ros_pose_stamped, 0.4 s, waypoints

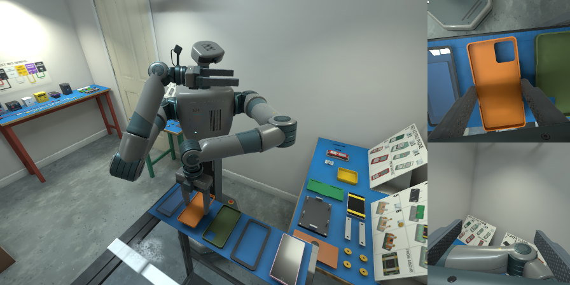R 372 68 481, 12 99 -7, 99 -12 4, 128. L 560 -110 45, 1 0 -100, 61 79 0, 78. Base. Camera 1091 -116 688, -83 12 -55, 16 99 -2
right_pose: {position: {x: 0.3720, y: 0.0681, z: 0.4814}, orientation: {x: -0.539, y: -0.495, z: -0.520, w: 0.441}}
right_gripper: {position: 0.1280}
left_pose: {position: {x: 0.5600, y: -0.1098, z: 0.0448}, orientation: {x: 0.324, y: 0.946, z: 0.001, w: 0.003}}
left_gripper: {position: 0.0781}
base: {forward: 0.0000, left: 0.0000, turn_left: 0.000}

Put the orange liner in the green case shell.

right_pose: {position: {x: 0.3716, y: 0.0680, z: 0.4815}, orientation: {x: -0.539, y: -0.495, z: -0.520, w: 0.440}}
left_pose: {position: {x: 0.5643, y: -0.1088, z: 0.0618}, orientation: {x: 0.003, y: 1.000, z: 0.002, w: 0.001}}
left_gripper: {position: 0.0750}
base: {forward: -0.0001, left: 0.0000, turn_left: 0.000}
